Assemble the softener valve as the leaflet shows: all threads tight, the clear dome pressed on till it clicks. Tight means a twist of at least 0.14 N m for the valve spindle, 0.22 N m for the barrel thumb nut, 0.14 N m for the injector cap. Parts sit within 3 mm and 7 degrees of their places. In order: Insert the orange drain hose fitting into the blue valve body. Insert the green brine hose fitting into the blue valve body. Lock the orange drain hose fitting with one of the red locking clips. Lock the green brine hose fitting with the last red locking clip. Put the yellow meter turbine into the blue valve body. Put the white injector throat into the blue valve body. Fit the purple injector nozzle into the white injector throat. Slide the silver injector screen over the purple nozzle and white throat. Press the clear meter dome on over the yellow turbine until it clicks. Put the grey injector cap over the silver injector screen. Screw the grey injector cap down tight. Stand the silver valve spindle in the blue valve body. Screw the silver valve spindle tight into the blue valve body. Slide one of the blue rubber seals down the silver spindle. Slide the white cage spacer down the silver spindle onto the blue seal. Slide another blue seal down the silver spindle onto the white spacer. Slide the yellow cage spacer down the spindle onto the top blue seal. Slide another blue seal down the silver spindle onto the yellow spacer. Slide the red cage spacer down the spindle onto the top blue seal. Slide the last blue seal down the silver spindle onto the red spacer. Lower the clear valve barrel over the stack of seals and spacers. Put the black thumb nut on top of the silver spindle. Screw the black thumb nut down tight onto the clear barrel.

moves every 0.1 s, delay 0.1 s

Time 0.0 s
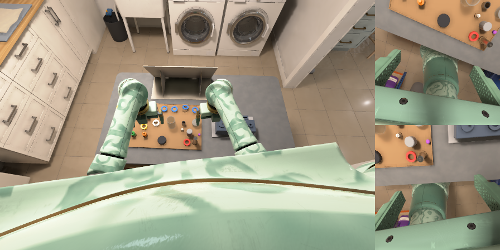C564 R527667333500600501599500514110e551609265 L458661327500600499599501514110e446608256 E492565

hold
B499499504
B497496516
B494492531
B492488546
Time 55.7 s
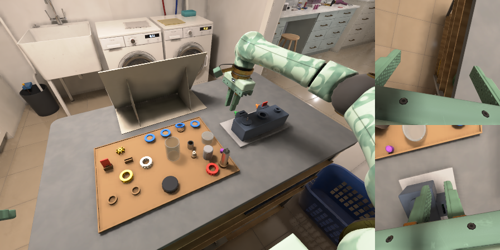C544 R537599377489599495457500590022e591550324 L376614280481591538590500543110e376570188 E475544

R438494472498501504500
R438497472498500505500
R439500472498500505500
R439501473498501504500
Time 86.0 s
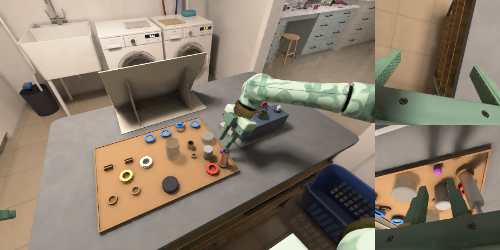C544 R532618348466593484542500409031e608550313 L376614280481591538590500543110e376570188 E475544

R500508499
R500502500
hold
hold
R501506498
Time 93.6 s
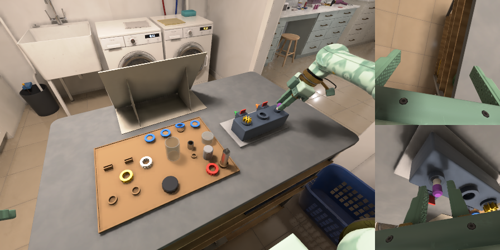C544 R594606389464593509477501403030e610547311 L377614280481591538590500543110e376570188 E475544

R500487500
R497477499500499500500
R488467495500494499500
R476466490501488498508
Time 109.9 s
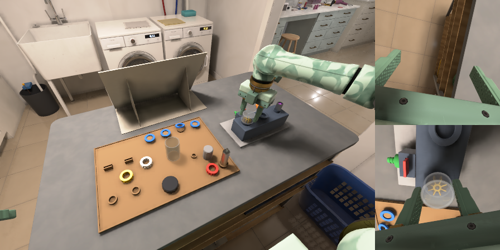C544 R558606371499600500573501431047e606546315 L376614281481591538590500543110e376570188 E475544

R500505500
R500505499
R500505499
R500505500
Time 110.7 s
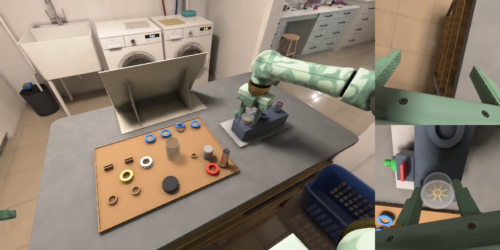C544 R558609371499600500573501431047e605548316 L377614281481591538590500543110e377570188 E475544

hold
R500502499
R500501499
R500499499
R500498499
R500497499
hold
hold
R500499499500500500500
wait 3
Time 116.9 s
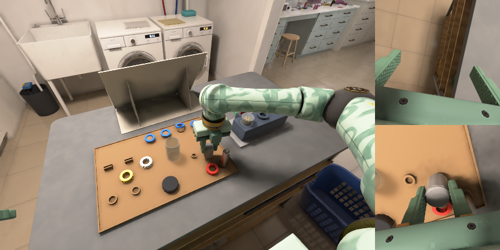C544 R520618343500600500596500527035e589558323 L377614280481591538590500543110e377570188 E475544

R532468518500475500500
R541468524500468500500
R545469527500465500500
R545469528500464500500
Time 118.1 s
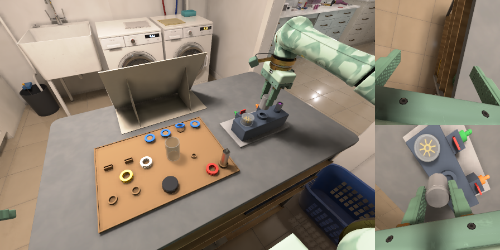C544 R574590376499600499478501598035e608547313 L376614280481591538590500543110e376570188 E475544

R545503527501464499500
R539503524502468499500
R528503517502476499500
R518502510501485499500
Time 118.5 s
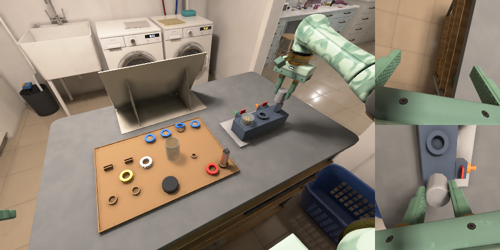C544 R591591387499600499434500575035e604548316 L376614280481591538590500543110e376570188 E475544

R509501505501493499500
hold
hold
R500500500500500500500
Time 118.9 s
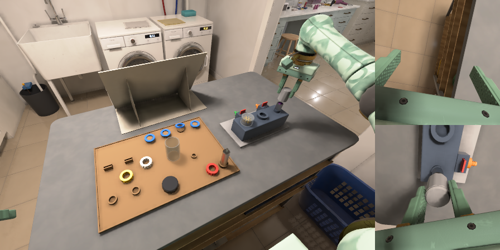C544 R595591389500600500427500569035e602549318 L376614280481591538590500543110e376570188 E475544

hold
hold
hold
R500501499
R500503499
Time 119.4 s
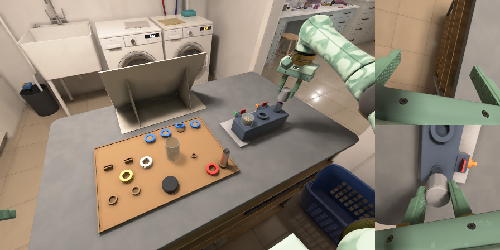C544 R595592389500600500427500569035e602549318 L376614280481591538590500543110e376570188 E475544

R500505499500500499500
R500505499
R499505499
R500505499
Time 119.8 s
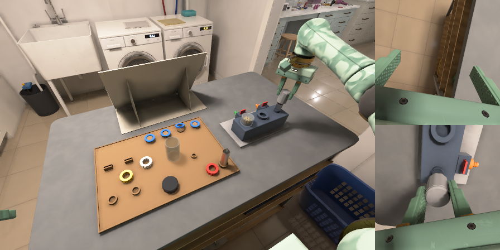C544 R595594389501600500427501569035e602550318 L377614280481591538590500543110e376570188 E475544

R500505499
R500505499
R500505499
R500505500
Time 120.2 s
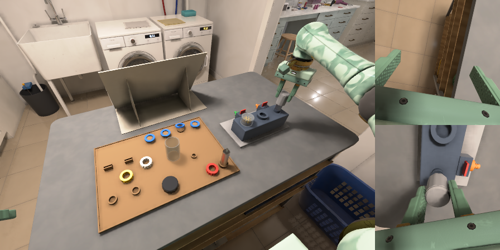C544 R594596389501600500427501569035e602551317 L376614280481591538590500543110e376570188 E475544

R500505500
R500505500
R501505499
R500505499
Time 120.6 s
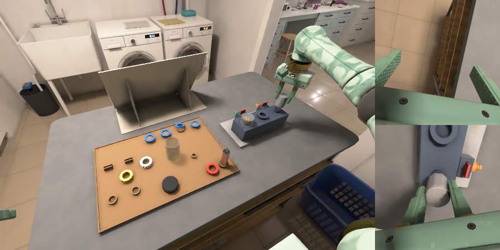C544 R594599389501600500427501569035e602551317 L376614280481591538590500543110e376570188 E475544

R500505499
R500505500
R501505500
R500505500
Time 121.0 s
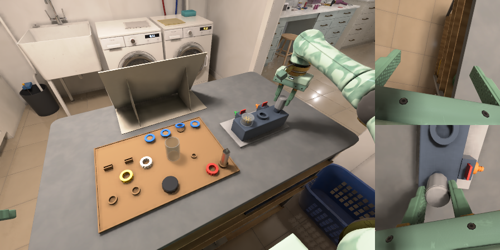C544 R594601389501600500427501569035e602552317 L376614280481591538590500543110e376570188 E475544

R500505499
R500505499
R501505499
R500505500
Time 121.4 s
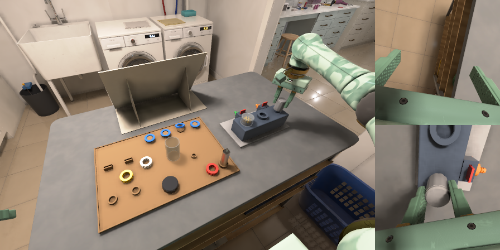C544 R595603389501600500427501569035e602553317 L376614280481591538590500543110e376570188 E475544

R500504500
R500504499
R501503500500500499500
R500500500500500500500
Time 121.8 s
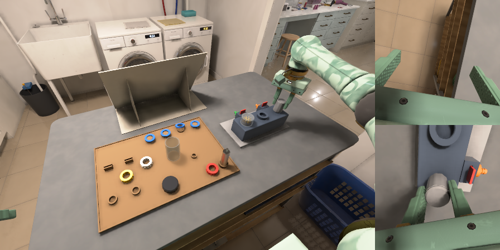C544 R595605389501600500427501569035e602554317 L377614281481591538590500543110e377570189 E475544

hold
hold
hold
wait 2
R500500500501522499500
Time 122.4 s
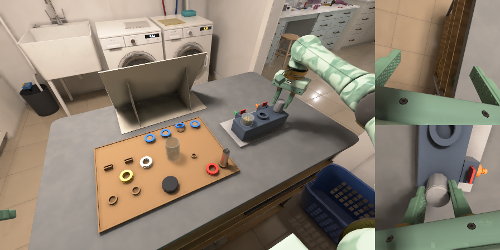C544 R594605389501600500427501569035e602554317 L377614281481591538590500543110e376570188 E475544

R500500500501543499500
R500500500501552500500
R500500500501552500500
R500500500501553500500
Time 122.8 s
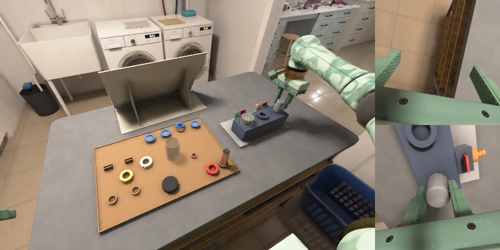C544 R594605389501600500468500595035e602553317 L376614280481591538590500543110e376570188 E475544

R500500500501553500500
R500500500501553500500
R501500500501553500500
R501500500501553499500
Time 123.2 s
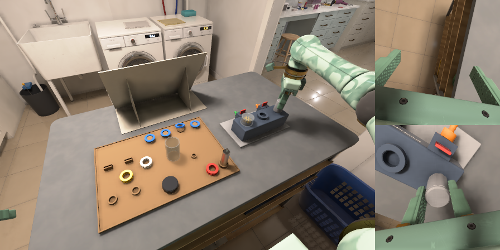C544 R594605389501600500543500590035e602553317 L376614280481591538590500543110e376570188 E475544

R501500500501553499500
R501500500502553499500
R501500499502552499500
R501500499501552499500e503494499
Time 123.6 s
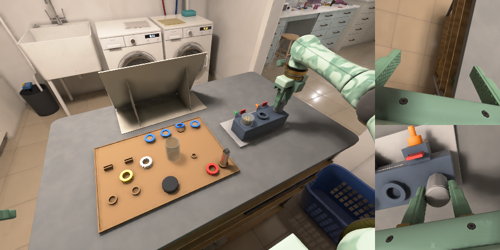C544 R594605389501600500594500534035e602552317 L376614280481591538590500543110e376570188 E475544

R501500499501553499500
R501500499501553499500
R501500499501553499500
R500500499501553499500
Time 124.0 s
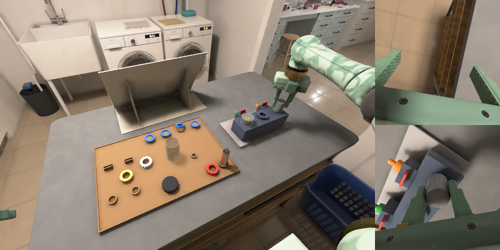C544 R595605389501600500592499460035e603550317 L376614280481591538590500543110e376570188 E475544

R500500499501553499500
R500500499501553500500
R500500499501552500500
R500500499501552500500
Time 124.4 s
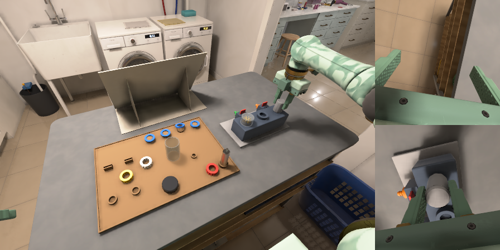C544 R595605389501600500537500407035e603549317 L376614280481591538590500543110e376570188 E475544

R500500500501549500500
R500499500501532499500
hold
hold
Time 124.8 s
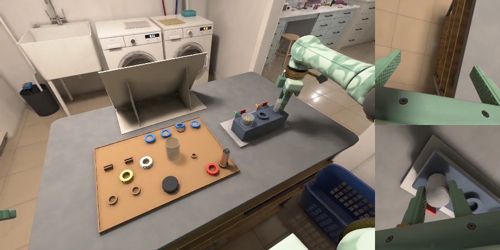C544 R595605389501600500474500403035e603549317 L376614281481591538590500543110e376570188 E475544

hold
R500499500501477500514
R500499500500454500509
R500500500500444499500
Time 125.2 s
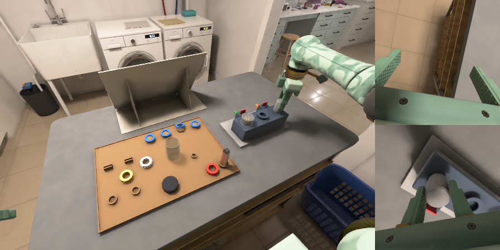C544 R595605389501600500484500401048e603549317 L376614280481591538590500543110e376570188 E475544

R500500500500443499500
R500500500500443500500e501499499
R500500500499443500500
R500499500499443500500
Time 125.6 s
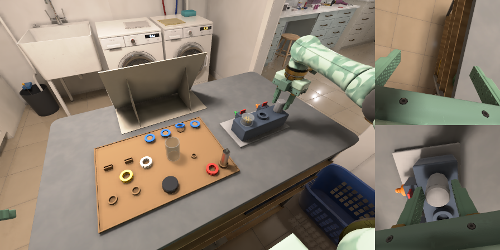C544 R595605389501600500561500421044e603550317 L376614280481591538590500543110e376570188 E475544

R500500500499443500500
R500500500500443500500
R500500499500443500500
R500499499499443499500
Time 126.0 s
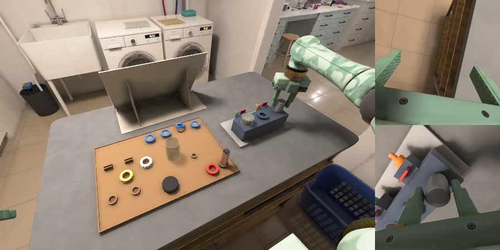C544 R595605389501600500600499492044e603551317 L376614280481591538590500543110e376570188 E475544

R500499499499444499500
R499499500499444500500
R500500500500443500500
R500500499500443500500
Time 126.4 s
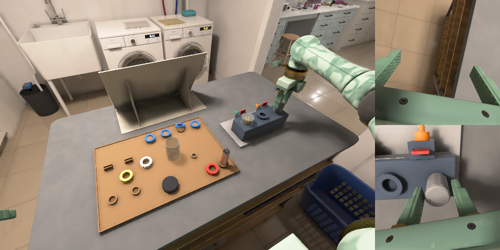C544 R595605389501600500573499568044e602552317 L376614281481591538590500543110e377570188 E475544

R500500499499443500500
R500500499499443500500
R500500499500443500500e502500499
R501499499500443500500
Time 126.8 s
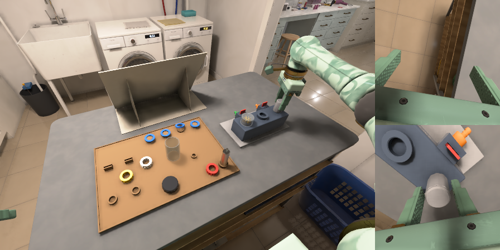C544 R594605389501600500499500600044e602554317 L376614281481591538590500543110e377570188 E475544

R500499499500443500500
R500500500500443500500
R500500500500443499500
R501499499499444499500
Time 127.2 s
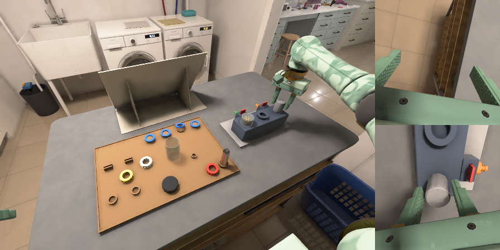C544 R594605389501600500425500566044e602554316 L377614280481591538590500543110e376570188 E475544

R500499499499443500500
R501500500499443500500
R501500500500451500483
R500499500500490500500
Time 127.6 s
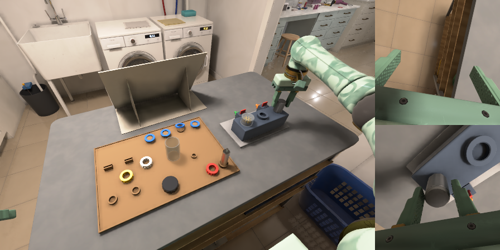C544 R595605389501600500401501490044e602556317 L376614280481591538590500543110e376570188 E475544

R500499499500531500500
R500499499501553500500
R500499499501558500500
R500499500501558500500e502494500
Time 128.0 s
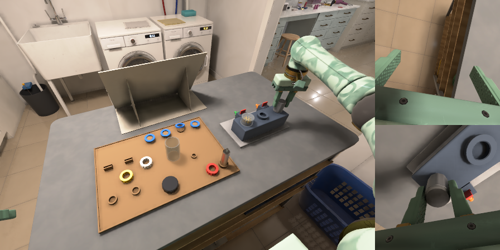C544 R595605389502600500401501512035e602556316 L376614280481591538590500543110e376570188 E475544

R500499500501558500500
R500499500501558500500
R500499500501557500500
R500499500502557500500
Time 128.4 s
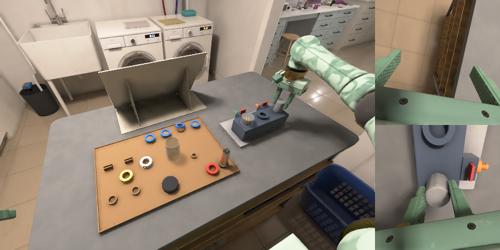C544 R595605389501600499443501582035e602554317 L377614280481591538590500543110e376570188 E475544

R500499500502557499500
R500499500501558500500
R500499500501558500500
R500499500501558500500
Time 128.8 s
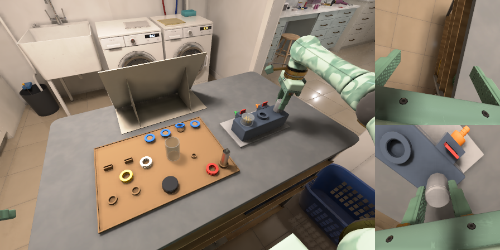C544 R594605389501600500523500597035e602553317 L376614280481591538590500543110e376570188 E475544

R500499500502557499500
R501499500502557499500
R501499500502558499500
R501499500502558499500e503494499
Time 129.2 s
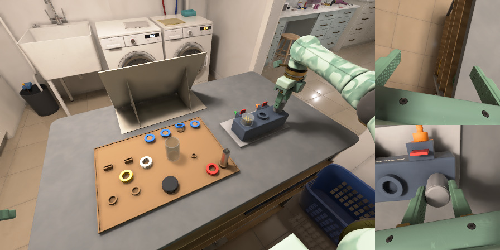C544 R594605389501600499588500548035e602552317 L376614280481591538590500543110e376570188 E475544

R501499500502557499500
R501499500501557499500
R501499500501558499500
R501499500501558499500
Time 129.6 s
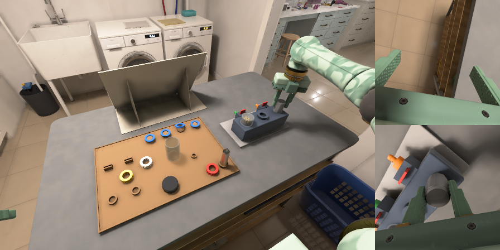C544 R595605389501600500594499467035e602550317 L376614280481591538590500543110e376570188 E475544

R501499500501558499500
R501499499501557499500
R501499499501557499500
R501499500501558499500
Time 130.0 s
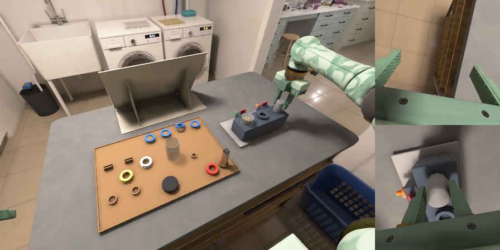C544 R595605389500600500539500408035e603550317 L377614280481591538590500543110e376570188 E475544

R500499500501554499500
R500499500501534499500
R501498500501513499500
hold
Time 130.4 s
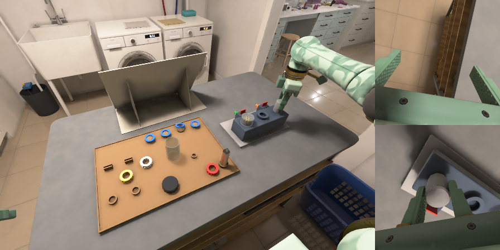C544 R595605389500600500469500405035e603549317 L376614280481591538590500543110e376570188 E475544

hold
R501498500501478499514
R500498500500455499509e500498500
R500499500500445499500
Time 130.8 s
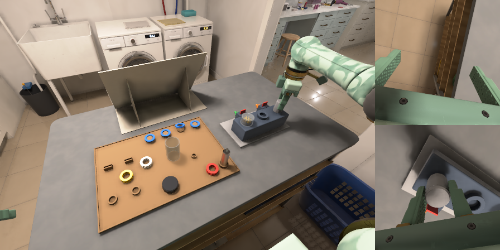C544 R595605389500600500478500402039e603549317 L377614280481591538590500543110e376570188 E475544

R500500500500445499500
R500500500500445500500
R500499500499445500500
R499500500499445500500
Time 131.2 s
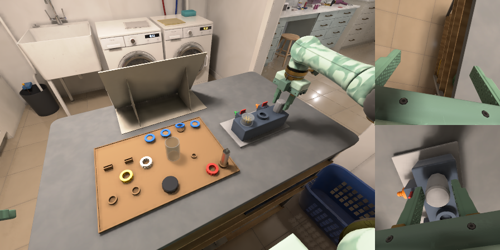C544 R595605389501600500554500416044e603549317 L377614280481591538590500543110e376570188 E475544

R499500500500445500500
R500500500500446500500
R501499499499445499500
R500499499499445499500
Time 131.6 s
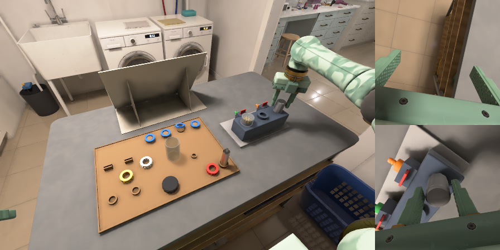C544 R595605389501600500598499481044e603551317 L377614280481591538590500543110e376570188 E475544

R499500499499445500500
R499500500500445500500
R500500500500445500500
R500500499499446500500e500499500
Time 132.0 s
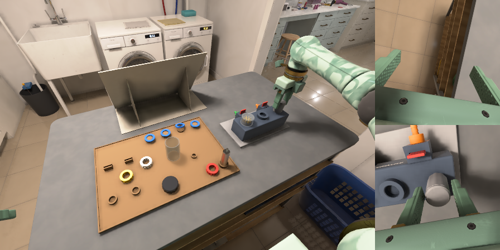C544 R594605389501600500582499557044e603552317 L377614280481591538590500543110e376570188 E475544

R500499499499446500500
R500499500500445500500
R500500499500445500500
R500500499500445500500
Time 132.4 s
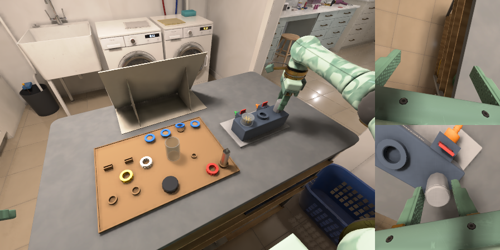C544 R594605389501600500516500599044e603553317 L377614280481591538590500543110e376570188 E475544

R500499499499445500500
R500499499499445499500
R500500500500446500500
R501500500500446500500
